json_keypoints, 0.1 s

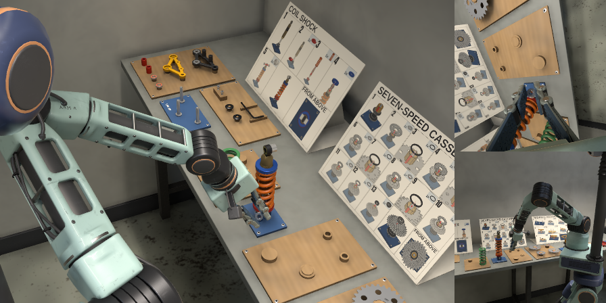R 498 -32 114, 39 -32 -87, -62 61 -50, 18. Base. Camera -369 -291 1053, 72 28 -64, 37 -93 1
{"arm": {"points": [451.8, 6.3, 218.0, 510.1, -43.0, 123.6, 486.8, -20.2, 104.8]}, "base": [0.0, 0.0, 0.000]}

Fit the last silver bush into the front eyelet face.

{"arm": {"points": [458.6, 22.8, 231.9, 521.8, -17.9, 137.3, 511.4, 3.7, 125.0]}}
